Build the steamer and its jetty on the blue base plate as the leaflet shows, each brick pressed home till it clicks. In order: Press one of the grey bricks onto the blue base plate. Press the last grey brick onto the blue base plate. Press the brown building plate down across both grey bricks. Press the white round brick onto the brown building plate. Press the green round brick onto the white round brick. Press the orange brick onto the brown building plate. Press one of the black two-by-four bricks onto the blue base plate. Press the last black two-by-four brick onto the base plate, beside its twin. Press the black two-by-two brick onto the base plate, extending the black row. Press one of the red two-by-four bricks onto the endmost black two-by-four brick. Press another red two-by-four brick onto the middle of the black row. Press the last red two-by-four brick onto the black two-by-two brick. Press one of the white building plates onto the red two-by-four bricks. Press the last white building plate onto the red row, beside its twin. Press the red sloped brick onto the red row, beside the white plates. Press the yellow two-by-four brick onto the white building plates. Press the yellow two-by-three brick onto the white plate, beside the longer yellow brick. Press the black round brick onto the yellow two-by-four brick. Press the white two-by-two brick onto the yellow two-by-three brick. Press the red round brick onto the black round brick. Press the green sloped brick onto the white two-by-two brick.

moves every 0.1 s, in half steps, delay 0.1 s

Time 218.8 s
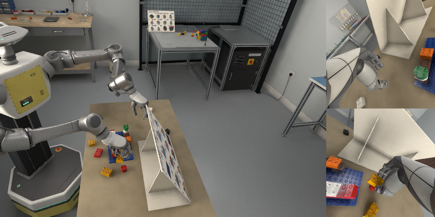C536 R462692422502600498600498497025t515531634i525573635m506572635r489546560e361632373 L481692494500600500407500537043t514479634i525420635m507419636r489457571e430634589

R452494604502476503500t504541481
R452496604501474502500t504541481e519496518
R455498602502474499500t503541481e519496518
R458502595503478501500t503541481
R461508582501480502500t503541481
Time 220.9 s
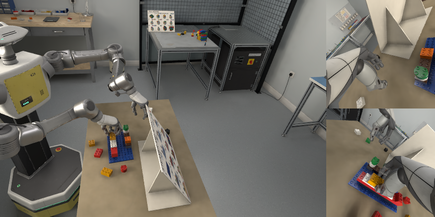C536 R445698458501600501596499528025t515531633i525573635m506572635r489546560e367637379 L481692494500600500407500538043t514479634i525420635m507419636r489457571e430634589

R497520499t502540482
R497526499t501540482i498478492
R497526499t505541481i498479493
Rt505541481
Rt505541481
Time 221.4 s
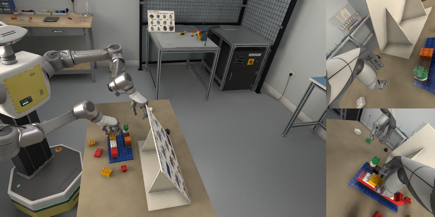C536 R445699458502600501596498528025t515531633i525572635m506572634r489546560e367638379 L481692494500600500407500538043t514479634i525420635m507419636r489457571e430634589

Rt505541481
R497518499t503532487i498484495m500484494
R497510499t501511497i499495499m500494498
R496502501t500499500i500501500m499500500
R496500501m500501500
R496498501i500501500
R496486501t500500499m500501500
R498472497499498498500t500498500i500503500m500502500e499476498
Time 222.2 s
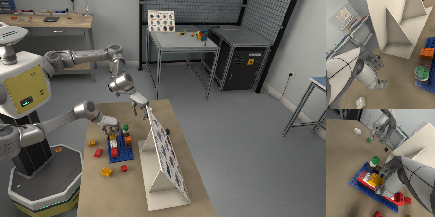C536 R445699458501600501596499528030t515528634i525575635m506574635r489546560e367637379 L481692494500600500407500537043t514479634i525420635m507419636r489457571e430634589

R499462481499488498500t499492500i500507500m500507500r500499503
R499460462500478500500r500499506
R499470438501472502500r500499507
R501478422501466502500t500499500i501500500m501500500r500499506
R501488415500464500500r500499505
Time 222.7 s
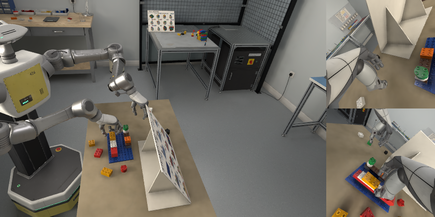C536 R446691449501600500590499543044t514521633i525582635m506581635r489545566e360628373 L481692494500600500407500538043t514479634i525420635m507419636r489457571e430633589

R502492412500464500500r500499504
R502498412500464500500i500499500
R502502412500464500500
R501506415498464501500
R501510415498464501500
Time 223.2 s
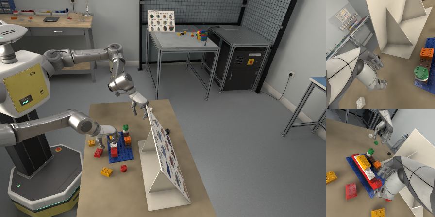C536 R446691427501600501572499570043t514521633i526580635m507580635r489544571e352626367 L481692494500600500407500537043t514479634i525420635m507419636r489457571e430633589

R500516418498462501500
R502522420500462500500
R500530428501464502500
R499536441499468503500
R499538460498474501500
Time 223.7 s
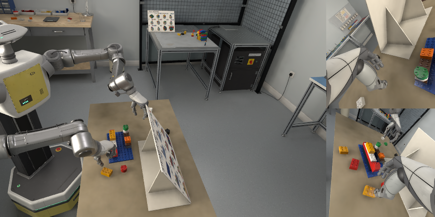C536 R447697407501600502546498589042t514521633i526580635m507580635r489544571e353637367 L481692494500600500407500537043t514479634i525420635m507419636r489457571e430633589

R500536478497480499500
R497522492497488499500
hold
R497498499
hold
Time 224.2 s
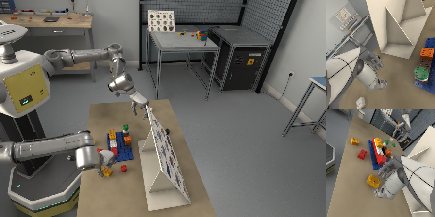C536 R447703402501600501535499594042t514521633i526580635m507580635r489544571e355641368 L481692494500600500407500538043t514479634i525420635m507419636r489457571e430633589

R498500501
R499506513
R498514523
R497520524
R495524518500498500500i500499500m500499500
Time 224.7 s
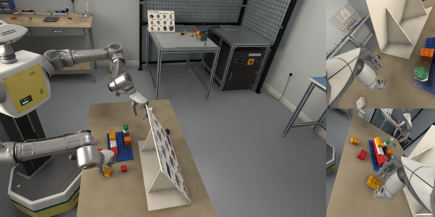C536 R447705406500600500535500594042t514521633i526580635m507580635r489544571e356642369 L481692494500600500407500537043t514479634i525420635m507419636r489457571e430633589

R497526509t501504500i500496500m500496500
R497524502i500496500
R497518499i500495500m500496500
R497512499t500503500i500496500m500496500
R498506501i500496500m500496500
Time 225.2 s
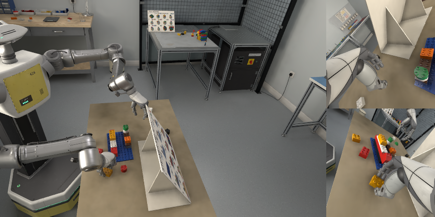C536 R447711407500600500534499594033t514525634i526574635m507575635r489544571e356645369 L481692494500600500407500538043t514479634i525420635m507419636r489457571e430633589

Ri500495500m500496500
R498500501t500503500m500496500
R497502499t500499500i499500500m500501500
Rt501516497i499494498m499494498r500500499
Rt503532489i498485495m499486494r500500497
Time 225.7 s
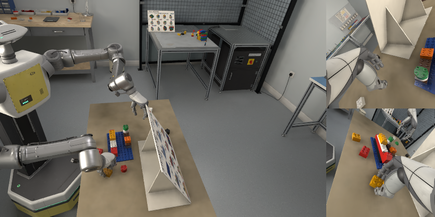C536 R447712407500600500534500594028t515527634i525571635m507572635r489544571e356646369 L481692494500600500407500537043t514479634i525420635m507419636r489457571e430633589

Rt505542482i497479492m499480491
Rt504540482r500500497
R497496502t504540482i497477492m499479491r500500497
R498482501500502500500t504540483r500500497
R498466501502506499500t504540483r500500497
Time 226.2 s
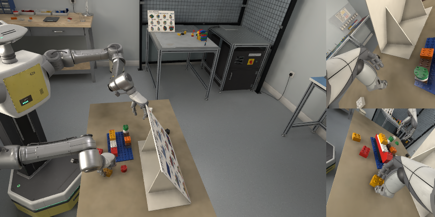C536 R447711407500600500535500594025t515529633i526570635m508571635r489544566e356645369 L481692494500600500407500538043t514479634i525420635m507419636r489457571e430633589

R499450506502516499500t504540482r500501497
R497444514500528500500t504541482i496478492r500501497
R501442526500534500500t504541482r500501497
R500448536500536500500t504541482
R501456545500538500500t504541482r500501498
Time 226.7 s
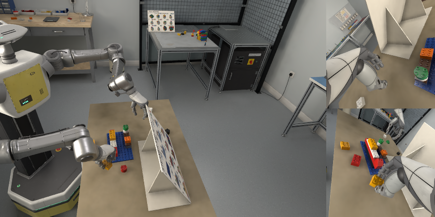C536 R448698411500600501555499583025t515529634i526570635m508571635r489545561e352636366 L481692494500600500407500537043t514479634i525420635m507419636r489457571e430633589

R501464552500538500500t504541482
R500470558502536499500t504541482r500501499
R502476561501536497500t504541482e511468512
R501484562499536498500t504541482
R501488562500536500500t504541482
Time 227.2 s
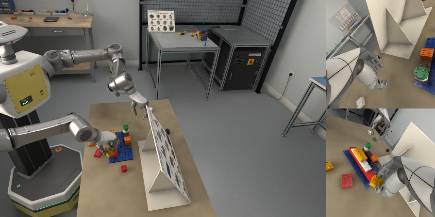C536 R448692425501600500579500561025t515529634i526570635m508571635r489546560e353627367 L481692494500600500407500537043t514479634i525420635m507419636r489457571e430635589

R502492564502536499500t504541482
R501500562502538499500t504541482
R501508559500538500500t504541482
R502514554500534500500t504541482
R501522538502526499500t504541482
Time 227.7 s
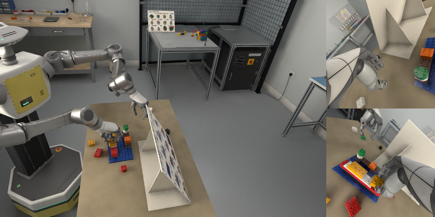C536 R449692441500600500595500533025t515529634i526570635m508571635r489546560e360629372 L481692494500600500407500537043t514479634i525420635m507419636r489457571e430634589

R499526520501518497500t504541482
R496518505t504541482
R497506502500502500500t504541482
R497498499t504541482
Rt504541482
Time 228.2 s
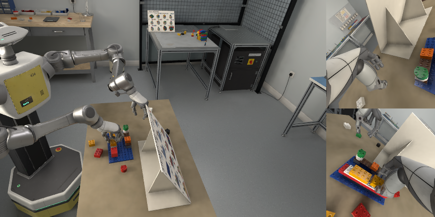C536 R450696443501600500597499525025t515529634i526570635m508571635r489546560e362633374 L481692494500600500407500538043t514479634i525420635m507419636r489457571e430634589

Rt504541482
Rt504541482
R497500502500502500500t504541482
R496506508500504500500t504541482i497479492
R495508511500504500500t504541482
R496508505t504541482
R498506501t504541482
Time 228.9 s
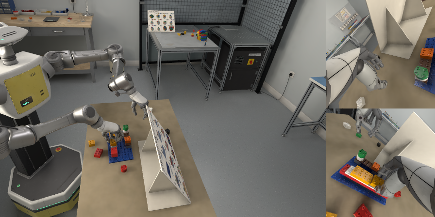C536 R449697445500600500597500523025t515529634i526570635m508571635r489546560e363635374 L481692494500600500407500537043t514479634i525420635m507419636r489457571e430634589

R497504499t504541482
R497506499t504541482
R497510499t504541482
R497516499t504541482
R497522499t504541481e503512501
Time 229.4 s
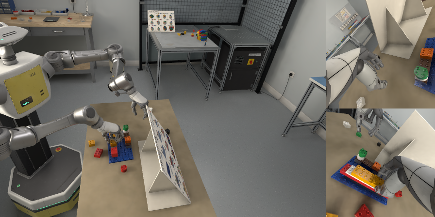C536 R449699445501600500597499523025t515529634i526570635m508571635r489546560e363636374 L481691494500600500407500538043t514479634i525420635m507419636r489457571e430634589

R497524499t504541482e503512501
Rt504541482e503510501
Rt505541481i497479492
Rt505541481
Rt505541481
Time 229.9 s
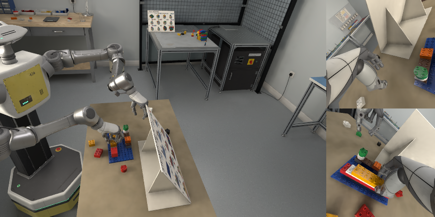C536 R449699445501600500597499523025t515529633i526570635m508571634r489546560e363636374 L481692494500600500407500538043t514479634i525420635m507419636r489457571e430634589

R497514499t502522493i498489497m498490496 L509496499
R497506499t500500501i499500500m500499500 L524490496500502500500
R497502499t500499500i500501500m500501500 L545490492500504500500
L566498487500506500500
R494494499t500501499i500501500m500501500 L579508485500506500500
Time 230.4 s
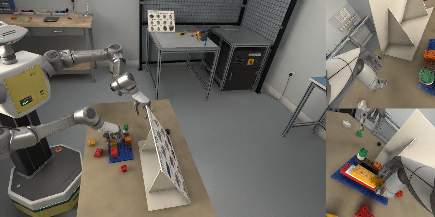C536 R450700445500600500597500523029t515526634i526571635m508572635r489546560e363636375 L488691493500600500408500539043t514479634i525420635m507419636r489457571e432634586

R494480499t500500499i500501500m500501500 L588516484499506498500
R493468493500504500500t499496500i500505500m500505500r500500501 L588522484499506498500e517520443
R487458480500508500500t499493500i500509500m500509500r500498505 L587526485499506498500e517520436
R477458458500512500500t499495501i499507500m499507500r500497507 L580526487499506496500e514522435
R464466435500516500500m499503500r500497507 L569528488499506496500
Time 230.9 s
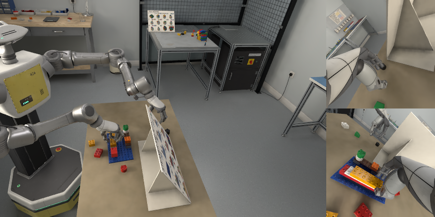C536 R448693442501600500598499519041t514522633i526579635m508579635r489545563e359631372 L510697489498600500410498545043t514479634i525420635m507419636r489457571e436638571

R454476417500520500500r500499506 L552526492
R449484414500522500500t500501500e435486457 L536524493499502498500
R449490414500522500500e432486459 L522520497499502498500
R457496421498520501500r500500501
R463504434499516503500
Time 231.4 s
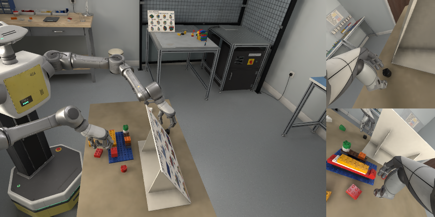C536 R437689421501600500600499501043t514521634i525580635m507581635r489543570e342627361 L521703487499600500412499547043t514479634i525420635m507419636r489457571e437643563

R470512448499514503500
R478516464500510500500
R489510483
hold
R499498503498500501500
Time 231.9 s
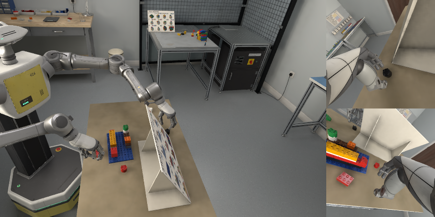C536 R431691411501600500600499492043t514521634i525580635m507581635r489543571e335629357 L521703487500600500412500547043t514479634i525420635m507419636r489457571e437643563

hold
hold
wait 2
L497496502
hold
hold
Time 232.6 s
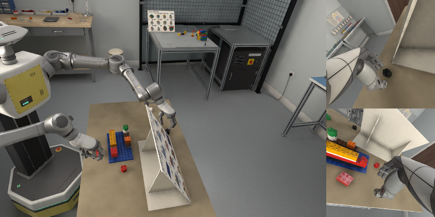C536 R431691411500600500600499492043t514521634i525580635m507581635r489543571e336628357 L521703487500600500412500547043t514479634i525420635m507419636r489457571e437643563

hold
L504506492
L510514486
L509522484
L505522489t500499500i500501500m500503499
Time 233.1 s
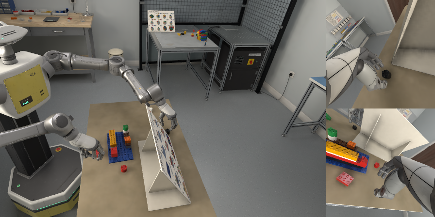C536 R432691411500600500600499492043t514521634i525580635m507581635r489543571e336628358 L523706485499600500412500547043t514479634i525420635m507419636r489457571e437645559

L501522494t501496500i500504500m500506499
L500522500m500505500
L497518502t501496500i500504500m500504500
L496512501t500497500i500504500m500504500
L498504501t500497500i500504500m500505500
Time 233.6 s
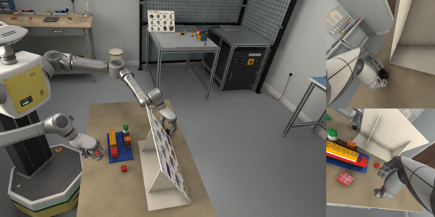C536 R432691411501600500600499492043t514521634i525580635m507581635r489543571e336628357 L524711484500600500412500547032t514474634i525425635m507426635r489457571e437648558

L498502501t500497500i500504500m500505500
Lt501497500i500504500m500505500
L496500501t500501500i500504500m499500500
Li500504500
Lt500498500i500499500m500502499
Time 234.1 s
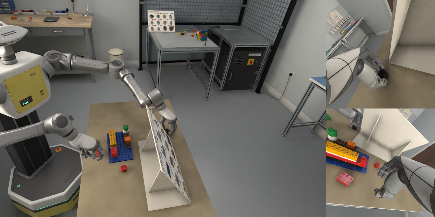C536 R431691411501600500600499492043t514521634i525580635m507581635r489543571e336628357 L524711484500600500412500547028t514475634i526431635m506429635r489457571e437648557

Lt501487498i499503499m500507498r500500499
Lt502479495i499507498m500510497r500500497
L498496504t502480495i499508498
L499484506t502481495i499509497m500511496r500500497
L499472513t501481495i499510497r500500497
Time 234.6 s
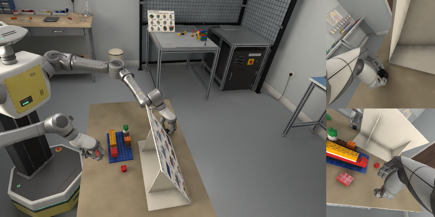C536 R432691411500600500600500492043t514521634i525580635m507581635r489543571e336628357 L524711485500600500412500547024t515471634i526431635m507431635r489457568e437648558

L488460532t502481494r500500497
L472458548t502480494r500500497e495468561
L442456543t502478493i498510497m499512495r500499497
L415454523498502501500t502475493i498511497m499513495r500499497
L396460502499506503500t503474491i498512496m499515494
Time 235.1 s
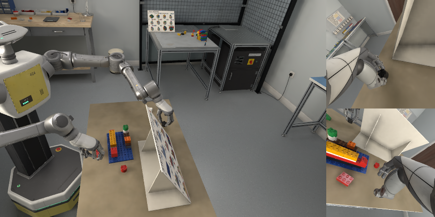C536 R431691411500600500600500492043t514521634i525580635m507581635r489543571e336628357 L514701492500600499412501548024t515471634i526431635m507431635r489456563e435640575

L391462489501508502500t503474491r500499498
L391468477501508502500t503474491
L391470470499510503500t503474492r500499499e493480519
L393474463499512503500t503474492r500498499e497482507
L394476460502514503500t503474492e500486500
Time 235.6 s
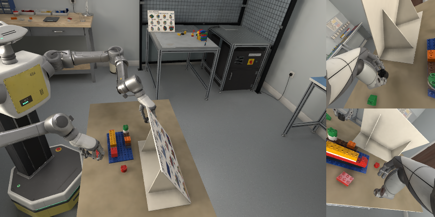C536 R431691411500600500600500492043t514521634i525580635m507581635r489543571e336628357 L487693487501600499416501554023t515471634i526432635m507431635r489454561e432635585

L395478455502518503500t503474491e503488493
L395482450499522503500t503474491e504490488
L398484445499524503500t503474491
L401486441501526502500t503474492
L407490437501528502500t503474492
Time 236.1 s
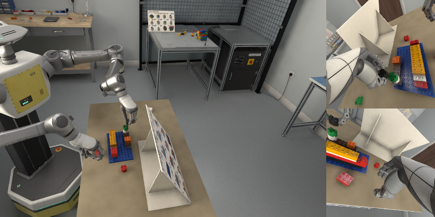C536 R431691411500600500600500492043t514521634i525580635m507581635r489543571e336628358 L461688474500600500428500569023t515471634i526432635m507431635r489453560e433633581

L418496435499530503500t503474492
L434502438499528503500t503474491
L451506444500524500500t503474491
L468512459500518500500t503474491e508508466
L481514475498512501500t503474492e504508478
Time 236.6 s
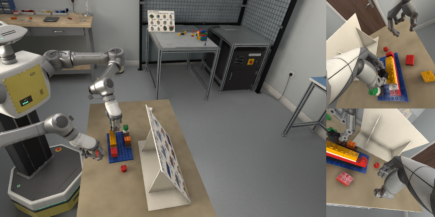C536 R431691411500600500600499492043t514521634i525580635m507581635r489543571e336628358 L446689459500600500445499583023t515471634i526432635m507431635r489453560e436634570

L493510490498506501500t503474492
Lt503474491
Lt503474491
Lt503474491
L498498501t503474491
Lt503474491
L498500504t503474491
L497506507501500497500t503474491
